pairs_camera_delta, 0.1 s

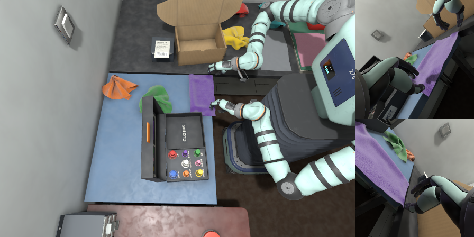R 185 -237 997, -32 16 93, -94 -20 -29, 26, tips 13 20 104, 17 59 105, 3 58 105. L 185 -47 919, -35 21 91, 83 52 20, 26, tips 13 -20 104, 18 -59 106, 3 -59 105. Base. Camera 870, 2 -39 -92

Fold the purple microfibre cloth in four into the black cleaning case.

R: position x=+1 y=-8 z=-19 rotation rx=-1.7 ry=+3.0 rz=-2.5 grip=+1 thumb thumb_x=+0 thumb_y=+0 thumb_z=+0 index index_x=+0 index_y=+0 index_z=+0 middle middle_x=+0 middle_y=+0 middle_z=+0 | L: position x=+2 y=-8 z=-19 rotation rx=-2.5 ry=+4.7 rz=-0.4 grip=+1 thumb thumb_x=+0 thumb_y=+0 thumb_z=+0 index index_x=+0 index_y=-1 index_z=-1 middle middle_x=+0 middle_y=-1 middle_z=+0 | base forward=+0 left=+0 turn_left=+0.0
